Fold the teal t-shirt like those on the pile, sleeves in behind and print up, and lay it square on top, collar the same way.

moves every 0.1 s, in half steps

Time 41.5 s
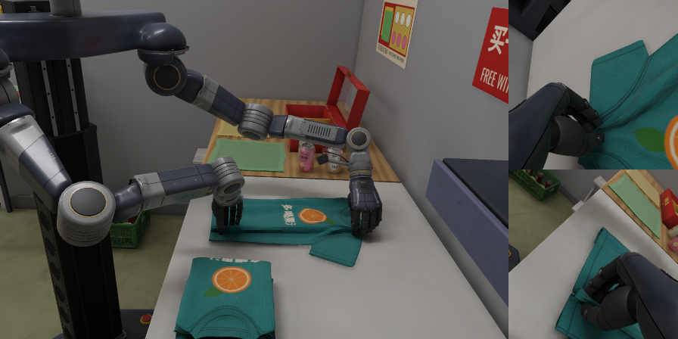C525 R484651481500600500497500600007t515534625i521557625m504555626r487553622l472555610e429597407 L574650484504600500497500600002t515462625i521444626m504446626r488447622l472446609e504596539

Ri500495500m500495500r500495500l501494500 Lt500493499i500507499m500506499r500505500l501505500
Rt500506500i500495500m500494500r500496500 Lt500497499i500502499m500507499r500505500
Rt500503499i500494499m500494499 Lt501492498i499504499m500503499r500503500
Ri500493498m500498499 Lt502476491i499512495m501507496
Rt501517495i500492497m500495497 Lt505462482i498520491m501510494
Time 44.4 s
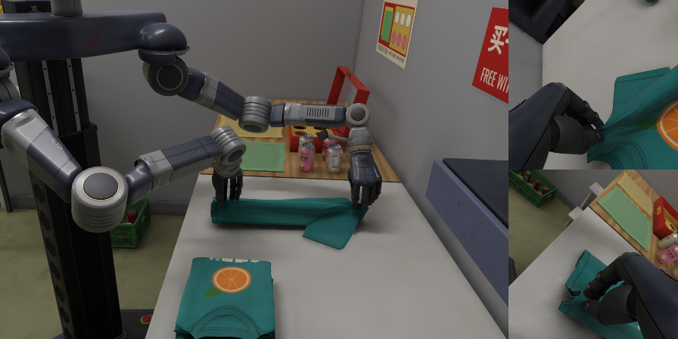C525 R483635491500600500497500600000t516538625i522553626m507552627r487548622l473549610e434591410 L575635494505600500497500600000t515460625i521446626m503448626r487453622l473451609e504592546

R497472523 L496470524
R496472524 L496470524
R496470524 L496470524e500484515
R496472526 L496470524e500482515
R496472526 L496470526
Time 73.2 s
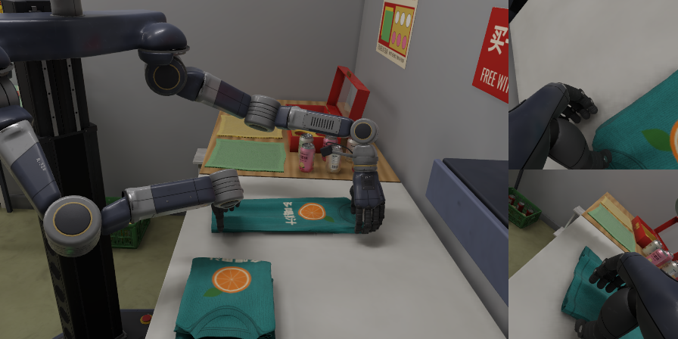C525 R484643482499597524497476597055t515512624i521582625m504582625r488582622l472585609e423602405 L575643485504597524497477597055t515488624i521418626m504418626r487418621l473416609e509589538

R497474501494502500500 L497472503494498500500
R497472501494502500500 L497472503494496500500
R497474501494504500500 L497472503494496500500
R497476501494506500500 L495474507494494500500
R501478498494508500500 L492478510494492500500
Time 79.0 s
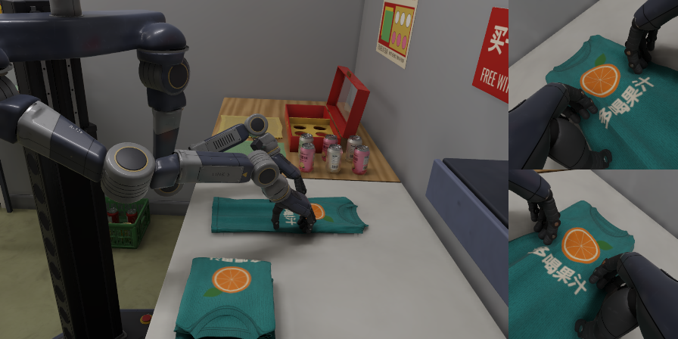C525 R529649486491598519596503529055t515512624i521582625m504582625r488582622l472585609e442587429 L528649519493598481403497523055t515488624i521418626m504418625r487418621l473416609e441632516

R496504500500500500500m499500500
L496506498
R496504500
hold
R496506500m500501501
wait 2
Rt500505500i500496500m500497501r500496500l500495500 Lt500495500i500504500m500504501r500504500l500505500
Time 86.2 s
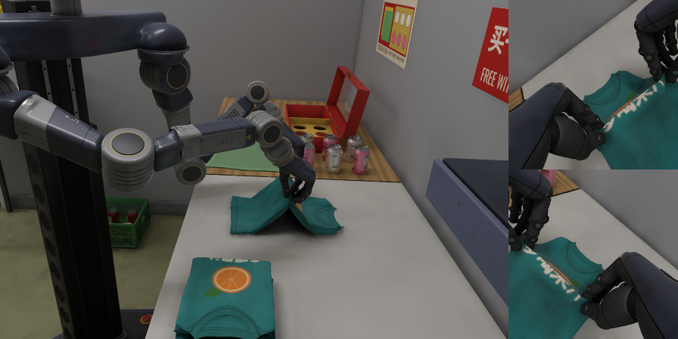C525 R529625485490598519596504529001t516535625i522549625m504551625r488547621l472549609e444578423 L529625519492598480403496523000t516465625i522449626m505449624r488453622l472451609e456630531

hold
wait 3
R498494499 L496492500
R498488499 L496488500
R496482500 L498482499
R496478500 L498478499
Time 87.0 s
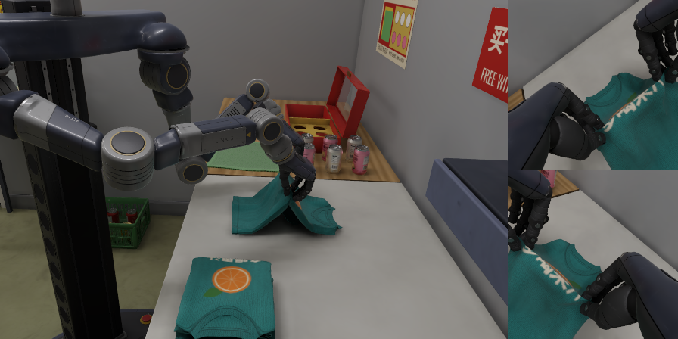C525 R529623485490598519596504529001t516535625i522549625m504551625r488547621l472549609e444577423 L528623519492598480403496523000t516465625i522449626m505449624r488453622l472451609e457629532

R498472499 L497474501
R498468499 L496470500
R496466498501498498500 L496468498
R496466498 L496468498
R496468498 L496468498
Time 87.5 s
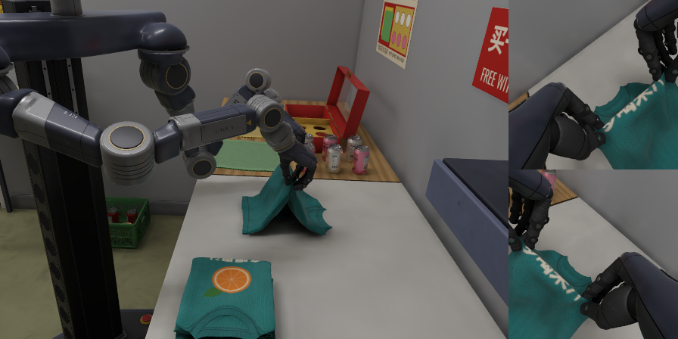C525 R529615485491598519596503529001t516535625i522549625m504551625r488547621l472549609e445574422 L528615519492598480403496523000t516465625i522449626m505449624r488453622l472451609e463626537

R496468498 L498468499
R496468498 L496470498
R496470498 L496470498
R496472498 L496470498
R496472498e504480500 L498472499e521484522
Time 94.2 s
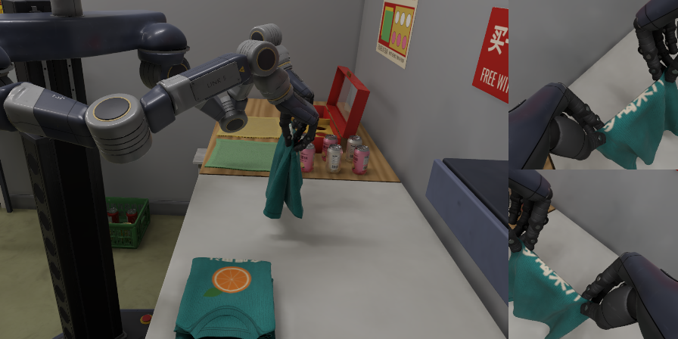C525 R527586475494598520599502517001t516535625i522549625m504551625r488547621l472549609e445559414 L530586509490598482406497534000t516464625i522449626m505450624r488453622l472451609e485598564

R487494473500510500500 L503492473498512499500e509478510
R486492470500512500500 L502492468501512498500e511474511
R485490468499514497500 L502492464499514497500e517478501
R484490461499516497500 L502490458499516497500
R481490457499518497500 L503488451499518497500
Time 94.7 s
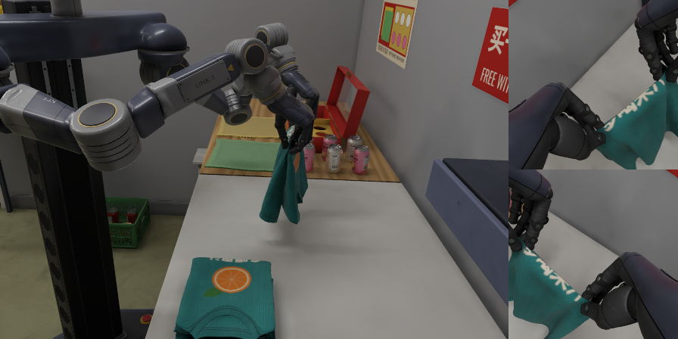C525 R524584466498598520600501504001t516535625i522549625m504551625r488547621l472549609e441559406 L531584500489598483411498545000t516464625i522449626m505450624r488453622l472451609e489592565

R478490454499520497500 L503488447499520497500e528474490
R477490451499522497500 L502490444498522495500e523468497
R476488449499522497500 L502488442498522495500e528476486
R473490450499522497500 L501488440497522497500e534484471
R474490448499522497500 L498492436499522497500e535488467
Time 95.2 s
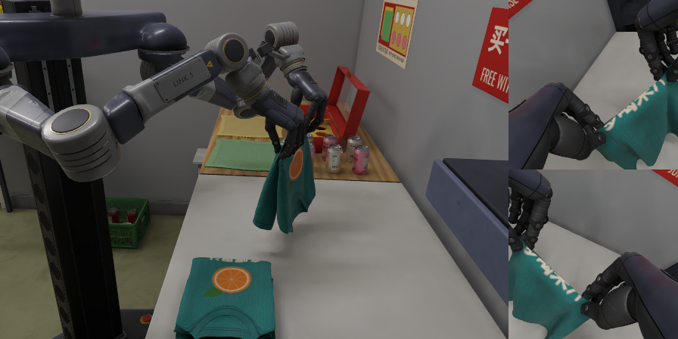C525 R518581453505598519599498484001t515535625i522549625m504551625r487547621l472549609e435559396 L533581484489598484422502563000t517464625i522449626m505450624r488453622l472451609e498586561

R474492448499522497500 L499494435500522496500e534488464
R473492450499522497500 L499492435497524497500
R472494452497524497500e476492470 L496492436497524497500
R472496452497524497500 L496496436497522497500
R471496449497524497500 L495496433497524497500
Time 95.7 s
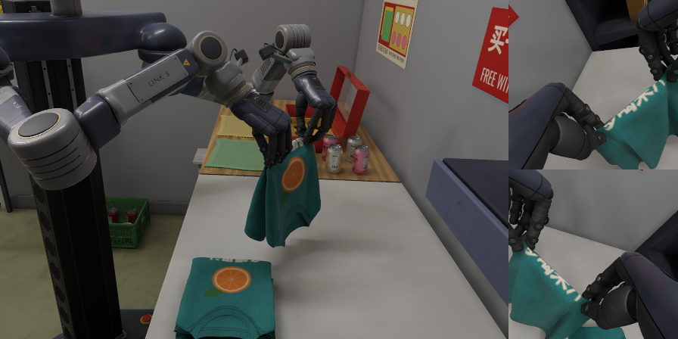C525 R512580438512598515592494462001t515535625i522549625m504552625r487547621l472549609e429558387 L533580466488598485438505578000t517464625i522449626m505450624r488453622l472451609e506583550

R470498448496524498500 L493496428495524496500
R468498448496524498500 L490496426495524496500
R465498449497526497500e475498477 L488496426497526497500
R464496450497526497500e473494476 L485498427497526497500
R462496450496526498500e475492477 L483498426495526496500
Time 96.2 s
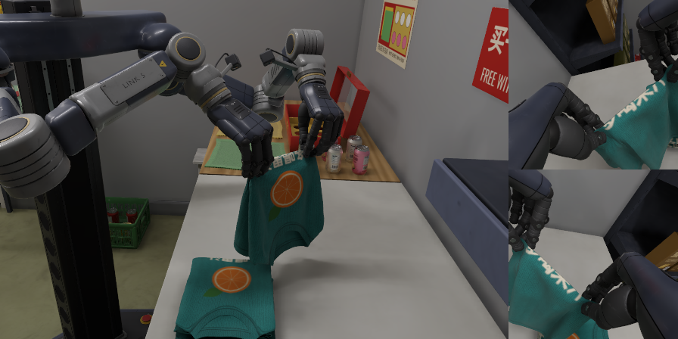C525 R504580424518598509580490441001t515535625i522549625m504552626r487547621l472549609e421558380 L531580445487598485459508591000t517464625i522449626m505450624r488453622l472451609e513580535

R462498450496526498500 L481496425495526496500
R464498450496524498500 L481496425497524497500
R464498450496524498500 L480498424496524498500
R466498451496524498500 L479498426494524498500
R467498454496522498500e476496484 L480498429494522498500
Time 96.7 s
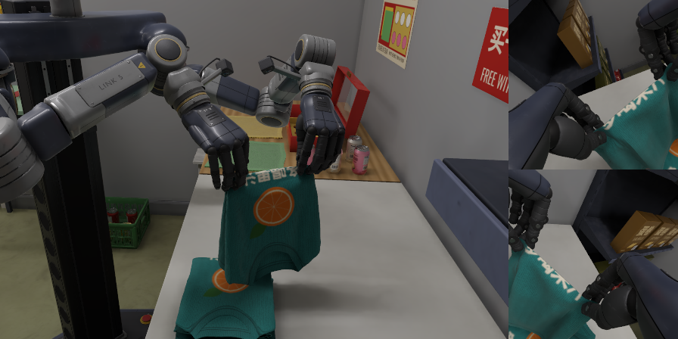C525 R495579409521598501564487424001t515535625i522549625m504552626r487547622l472549609e415558376 L526579424486598485483513598000t518464625i522449626m505450624r488453622l472451609e516578518

R467498454496520498500e475494483 L479498431496520498500
R468500456496518500500e476498484 L478498432496518498500
R473500456496518500500e481500488 L479498435496516498500
R475498457496518498500e481500488 L480500438496516498500
R474500459498518499500e479500487 L480500438496516498500
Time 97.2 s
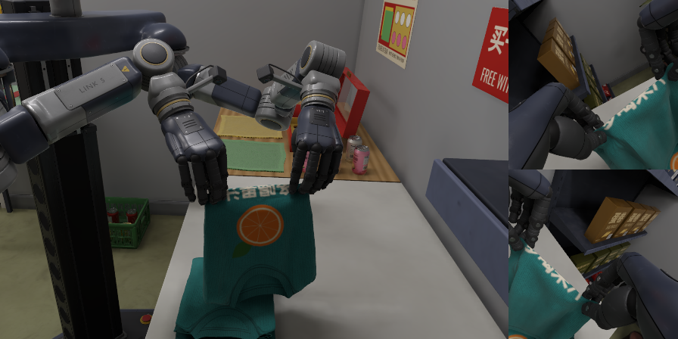C525 R487579396522597493549483414001t514535625i522549625m504552626r487547622l472549609e408557372 L521579405484597485500516599000t518464625i522449626m505450624r488453622l472451609e516574502

R476500460498516499500 L478500439496516498500
R476500460496516500500 L479500441496516498500
R476500460496516500500 L479498441496514498500
R476500460496514498500e477498488 L478500443496514498500
R477502462498512499500e472484490 L478502448496514500500
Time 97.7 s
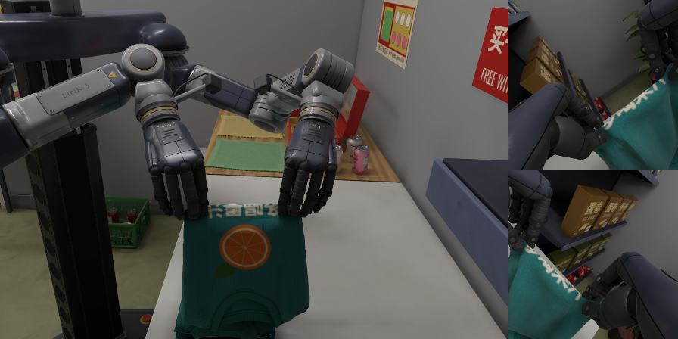C525 R481580384521597487535481408001t514535625i522549625m504552626r487547622l472549609e401557369 L515580388483597484515518597000t518464624i522448626m505450624r488453622l472451609e512570487

R480502466498512499500e473474491 L481500451496512500500
R483500469498510499500e477484493 L484500456496510498500
R483500473497508501500e483494495 L483500463498508499500
R484500476497508501500 L485500468498506499500
R487500479498508499500 L487500473498506499500
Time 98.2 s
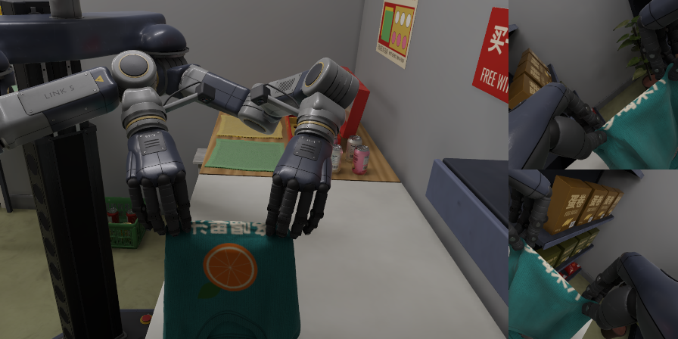C525 R476581375519597484527479406001t514535625i522549625m504552626r487547622l472549609e395553367 L511581375481597484524521595000t518464624i522448626m505450624r488453622l472451609e507566475

R489500485 L490498478498504499500
R490500487500504500500 L490500483498504499500
R491500490 L493500486
R494500493498502499500 L495500491500502500500
L495498496
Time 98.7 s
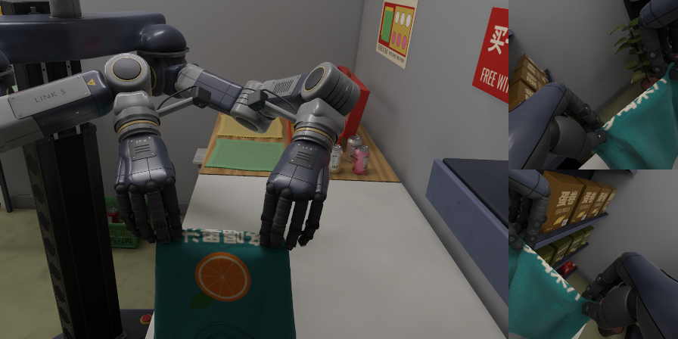C525 R474581371519597483523478405001t514535625i522549625m504552626r487547622l472549609e392554366 L509581370481597484528521594000t518463624i522448626m505450624r488453622l472451609e503564469

L497498501
R499498502
hold
hold
hold
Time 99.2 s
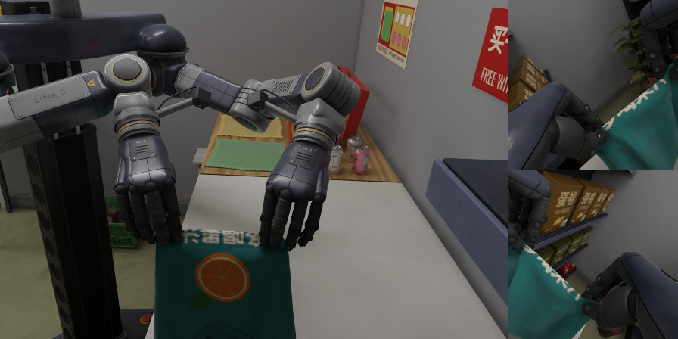C525 R474581371519596482523478405001t514535625i522549625m504552626r487547622l472549609e392554366 L509581370481597484528521594000t518463624i522448626m505450624r488453622l472451609e503563469

R498498504 L498498506
R500498506 L500498506
hold
hold
hold
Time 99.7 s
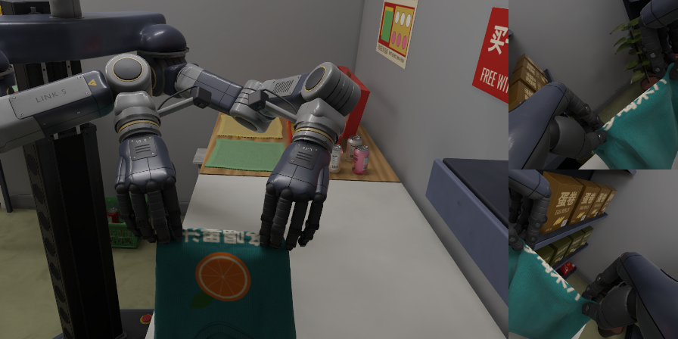C525 R474581371519596482523478405001t514535625i522549625m504552626r487547622l472549609e393554366 L509581370481597484528521594000t518463624i522448626m505450624r488453622l472451609e503563469

hold
hold
hold
hold
hold
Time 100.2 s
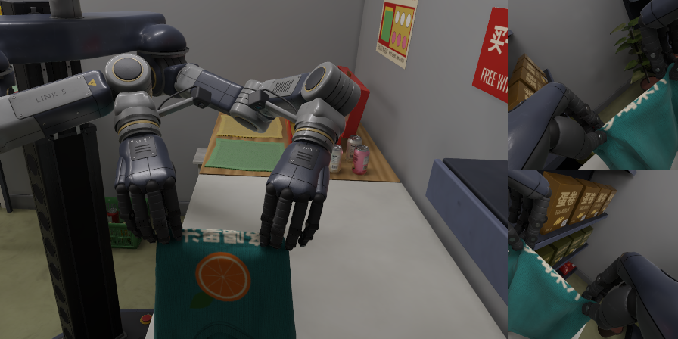C525 R474581371519596482523478405001t514535625i522549625m504552626r487547622l472549609e393554366 L509581370481597484528521594000t518463624i522448626m505450624r488453622l472451609e503563469

hold
hold
hold
hold
R501502503 L498504506
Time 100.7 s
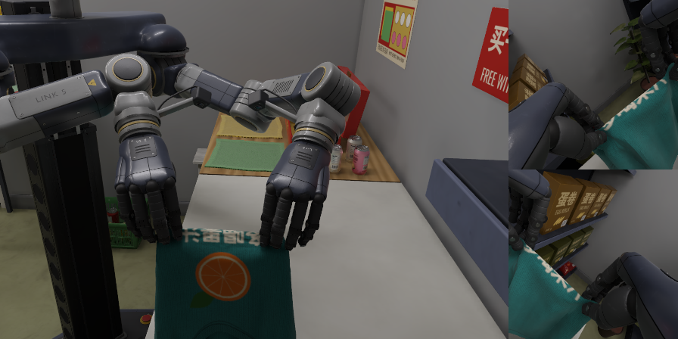C525 R474581371519596482523478405001t514535625i522549625m504552626r487547622l472549609e393554366 L509581370481597484528521594000t518463624i522448626m505450624r488453622l472451609e503563469

R504506502501500503500 L496508509497502501500
R503510503 L498512510
R503514508 L501514509
R502518512 L500516511
R501518513 L499518513
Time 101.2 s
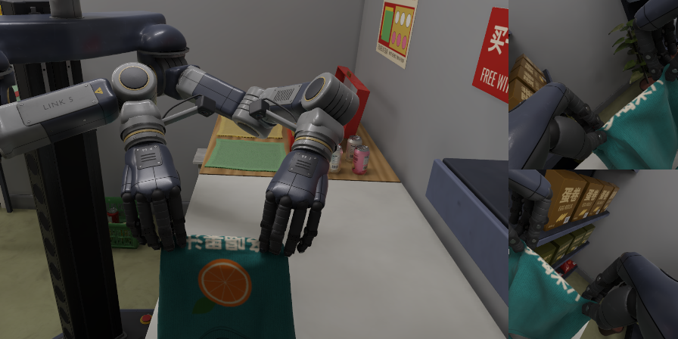C525 R475585373518597483523479405001t514535625i522549625m504552626r487547622l472549609e394556366 L509585372480596483529522593000t518463624i522448626m505450624r488453622l472451609e504568472

R499518517e507504503 L499518517e506514516
R500518520 L500518520e509512519
R501514524 L501514524
R500512526 L501514529
R499510528 L498510530
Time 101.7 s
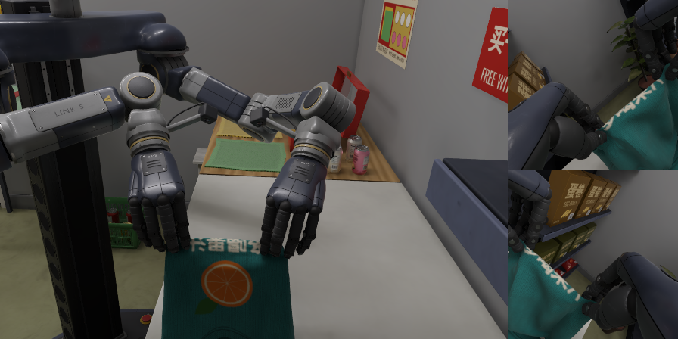C525 R475590378518597483523479405001t514535625i522549625m504552626r487547622l472549609e397558367 L510590378480596483528522593000t518463624i522448626m505450624r488453622l472451609e507573478

R498512530e516492504 L498512530
R498512530e515472506 L498512530
R499514528e513468505 L498512530
R499514528e518472510 L499514528
R499514528498500499500e518472510 L499516528
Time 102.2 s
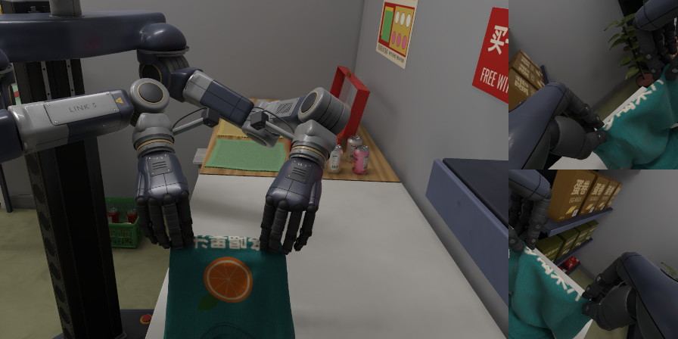C525 R476594386518597482523478405001t514535625i522549625m504552626r487547622l472549609e401552369 L510594385480596483528522593000t518463624i522448626m505450624r488453622l472451609e509579485

R499514528e518474510 L497516527498500499500
R498516530498500499500e521484511 L497516527
R497516529e524486514 L499516528
R497516527e521482513 L499518528497500501500
R498518525499500502500e522488514 L499518528
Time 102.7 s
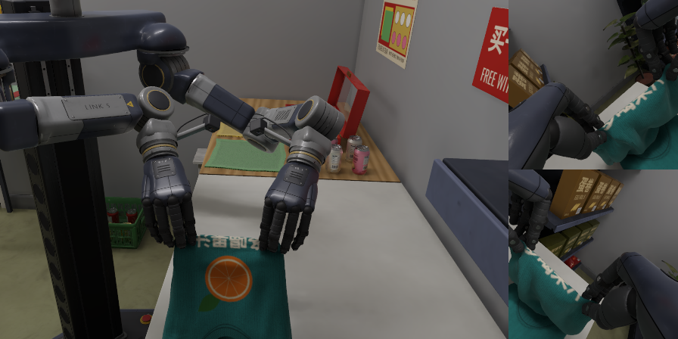C525 R476599393519596481523477405001t514535625i522549625m504552626r487547622l472549609e407546372 L510599392480596481528525593000t518463624i522448626m505450624r488453622l472451609e510585493

R498518525497500501500e524490514 L497518527
R498518525e524484516 L496518524
R499518523e519490512 L497518523
R499514519e519506512 L499514519
R498512516e516512509 L498512514498500499500
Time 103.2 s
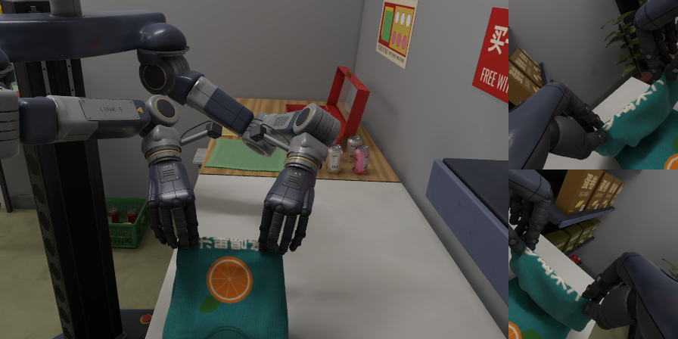C525 R476604399518596480523476406001t514535625i522549625m504552626r487547622l472549609e413544376 L510604398480596480528525593000t518463624i522448626m505450624r488453622l472451609e509591499

R497510512e510500506 L497508512
R497506507e508494508 L498506510
R498502504498500499500e505494504
hold
R497498501
hold
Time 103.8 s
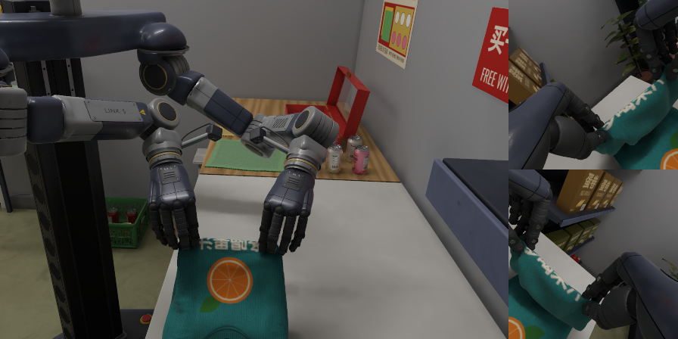C525 R476605400519596479523475406001t514535625i522549625m504552626r487547622l472549609e415544377 L510605400480596480528525593000t518463624i522448626m505450624r488453622l472451609e509592501

hold
hold
hold
L498498499
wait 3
R498502504 L496502505
R499506508 L496506509
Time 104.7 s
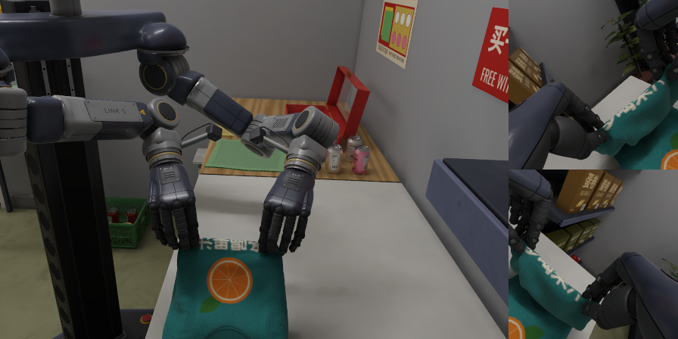C525 R476605401519596479523475406001t514535625i522549625m504552626r487547622l472549609e415544377 L510606400480596480528525593000t518463624i522448626m505450624r488453622l472451609e509593501

R497510512 L498508514
R498514516498500499500 L499512517
R498516521 L498518521
R499520523e523498518 L498520525498502499500
R500522526e528486527 L497520527
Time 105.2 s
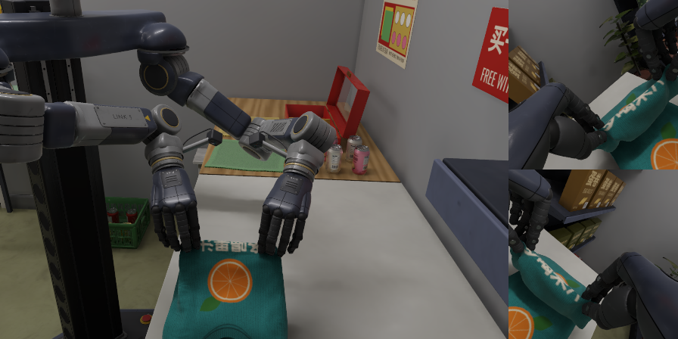C525 R476610405519596479523475406001t514535625i522549625m504552626r487547622l472549609e420546380 L510610404480596479529526592000t518463624i522448626m505450624r488453622l472451609e507597506

R499522528498500499500e526496522 L497522527
R497522527e526512522 L498522525
R496522524499500502500 L498522525
R496522524 L498522525498500499500
R498524525498500499500 L498524525
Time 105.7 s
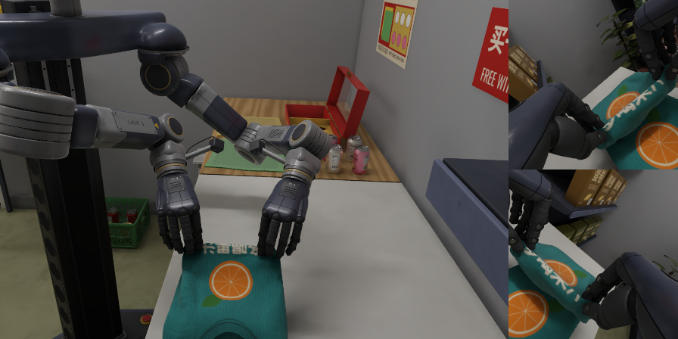C525 R476616412518596478524474406001t514535625i522549625m504552626r487547622l472549609e426548386 L510616412480596478529527592000t518463624i522448626m505450624r488453622l472451609e504603512

R499522523 L498522525
R498522525 L498522525499500502500
R498522525 L499522523
R497522523498500499500 L500522522
R498520521 L498520521498500499500
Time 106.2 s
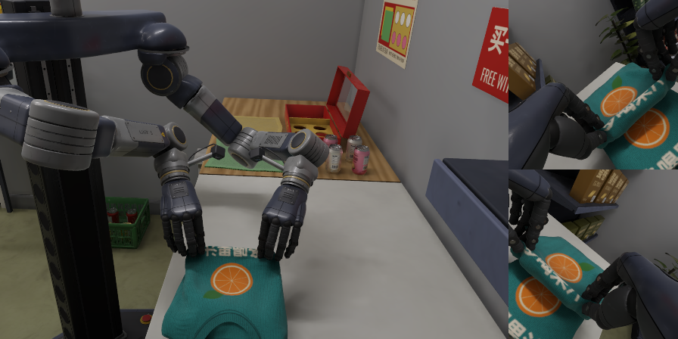C525 R476623419519595476523472407001t514535625i522549625m504552626r487547622l472549609e432554391 L510623418480595477528528592000t518463624i522448626m505450624r488453622l472451609e499608517

R498518521 L498518521
R498518521e514510519 L496516520
R497518518497500501500 L497516518
R498516516 L497516518
R498514516 L498514516498500499500
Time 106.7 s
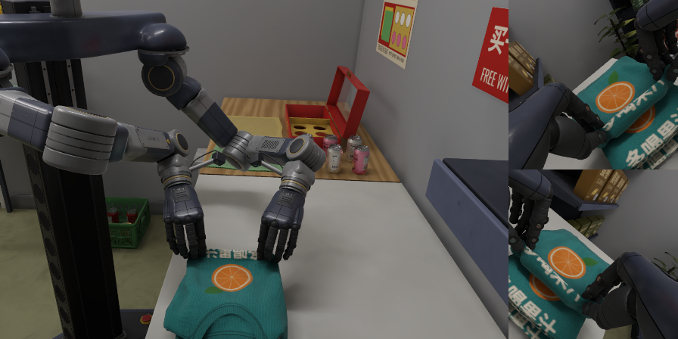C525 R476628424518595475523471407001t514535625i522549625m504552626r487547622l472549609e436558397 L511628423480595476528529592000t518463624i522448626m505450624r488453622l472451609e495612522

R496512514 L497512512
R497508512 L498510510e496500509
R497506507 L497506507
R498504506 L498504506
hold
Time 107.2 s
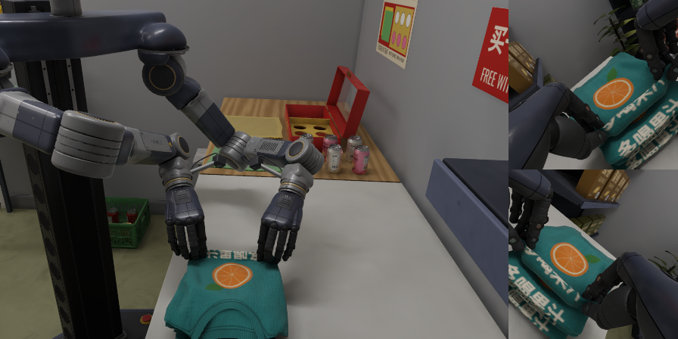C525 R476631427518595475523471407001t514535625i522549625m504552626r487547622l472549609e437560399 L511631426480595475528530591000t518463624i522448626m505450624r488453622l472451609e493613524

R497500501
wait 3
R498498499498500499500
hold
R497500501
hold
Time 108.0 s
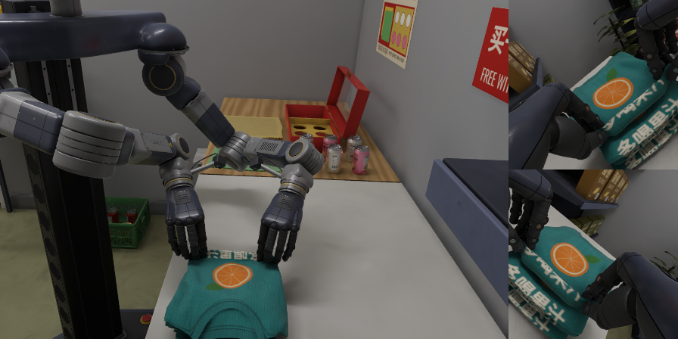C525 R476631427518595474523470407001t514535625i522549625m504552626r487547622l472549609e438560399 L511631426480595475528530591000t518463624i522448626m505450624r488453622l472451609e493613524

R497502503 L496500505
R496502505498500499500 L497502507498500499500
R496504509 L498506510
R497506512 L497506512
R497508512498498499500 L497506512
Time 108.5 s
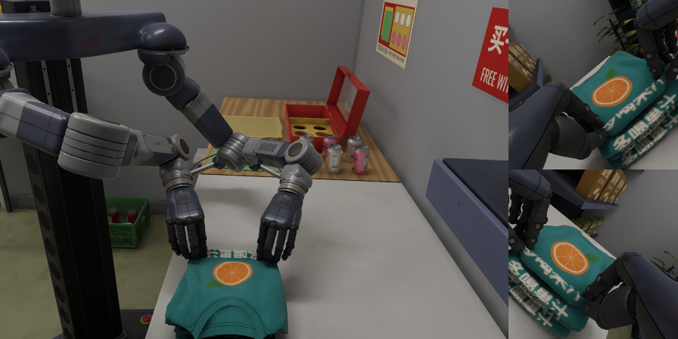C525 R476632429519594473523469408001t514535625i522550625m504552626r487547622l472549609e439562401 L510632428480595474528530591000t518463624i522448626m505450624r488453622l472451609e492615525

R497508512 L497508512498500499500
R496506509 L498506510
R496506509 L499506508
R497504507500500500500 L498504506
hold
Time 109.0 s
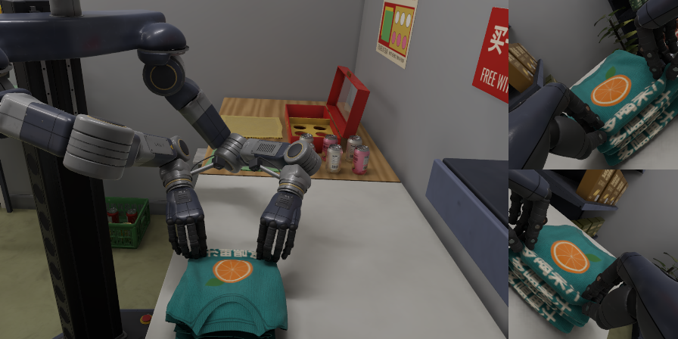C525 R476633431519594472524468408001t514535625i522550625m504553626r487547621l472549609e440563404 L510633430481594473528532591000t518463624i522448626m505450624r488453622l472451609e490616527

hold
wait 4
R498506504504500502500t506540479i496478488m500489493r500501500l500501500 L498504504t502462480i496525487m500507496r500499500l500499500
R498506506t504524490i498491496m500499497r499510501l499507501 L500506504502502501500t500478490i498511494m500497499r499492501l498492501
R497504507504500502500t501498498i499513500m500512499r499522501l498520501 L500504504t497504499i499490500m500487501r499482501l498480502
Rt501482500i500522500m501517500r499525501l500526500 L498500504502500501500t497520501i499478500m500476502r499474500l501474500
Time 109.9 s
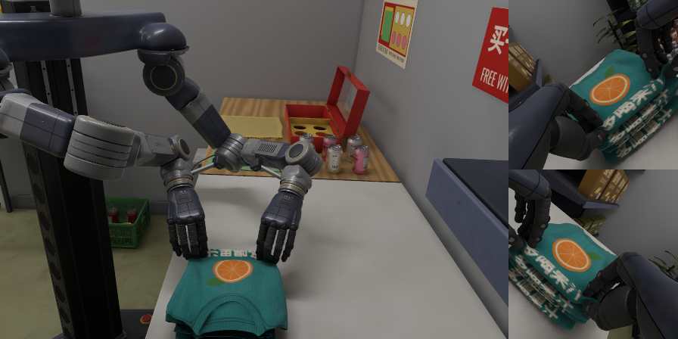C525 R476634432518595473524470408007t515536623i521557626m504560625r486562622l470562610e440564404 L511634431480594474529531591006t517463623i521442626m504442624r487441623l470437611e490616527

R497500503t501478501i499523499m501516500r501516499 Lt497523501i500481499m500477501r501482499l502481499
R497496501t500483501i499518499m501515501r501510499 L497498501t499517500i500481498m500486500
R497496501t500495500i500507500m500508501l501504499 L497496501t500505500i500488498m500496500r501495499l501496499
R497496501i500501500m500503500 L497494503503500499500i500497500
R498496504503500499500i500498500 Lt500499500i500503501
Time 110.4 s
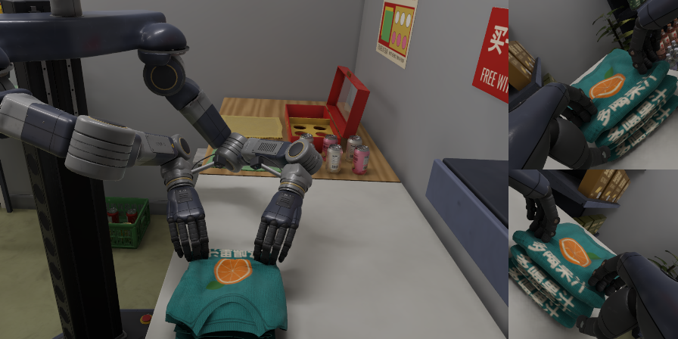C525 R476633432518595474524470408044t515517624i521577625m504576625r487576622l472578609e440564404 L511633432480595475528530591045t515483625i521421625m504424625r488424621l473422609e490616527

L498496504
R497498501
Li500501500
R497498501
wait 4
R496500498
hold
R496500498
hold
hold
hold
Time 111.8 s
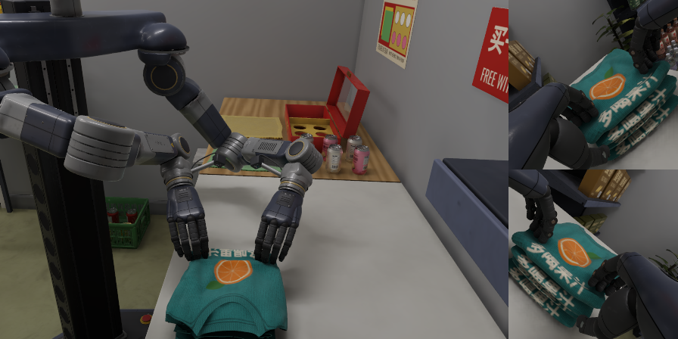C525 R476633433519595475524471407043t515517624i521576625m504576625r487576622l472578609e440564403 L511633432480595475528530591043t515482624i521424625m504424625r488424621l473421609e490616527

Re497510497
Re492526492
Rt500497500i500504500m500504500r500504500l500504500e489532489 Lt500504500i500497500m500497500r500496500l500497500
R496494498502500501500t500488500i500512500m500512500r500512500l500512500 L496494500t500512500i500488500m500488500r500488500l500488500
R496488498t500480500i500520500m500519500r500518500l501515498e499488493 L497488501503500499500t500520500i500480500m500480500r500482500l500485498
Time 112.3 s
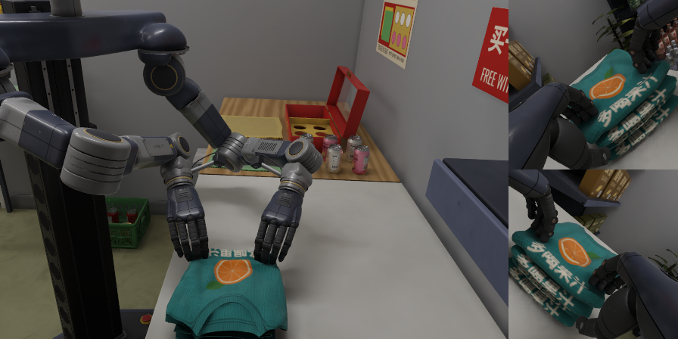C525 R476633433518595475524472407052t515514625i521581625m504581625r487581622l472584609e438568402 L511632432480595475528530591052t515487624i521420625m504420625r488419621l472416609e490616527

R496482498503498499500t500477499i500522500m500524500r500524500l500517495e500474494 L499482502t500523500i500478500m500476500r500479500l500483495
R496478498504498500500t500481498i500515499m500519500r500516500l500512495e498472490 L500476500503500499500t500519498i500485499m500481499r500481500l500489495
R493470497506496502500i500507499r500509500l499510495e492470482 L502470501504500500500i500492498m500490499
R489466495506492502500i500504499r500504500e488470476 L503466503505500498500i500497499m500496500l499493496
R488466493506490502500 L505466504505500498500
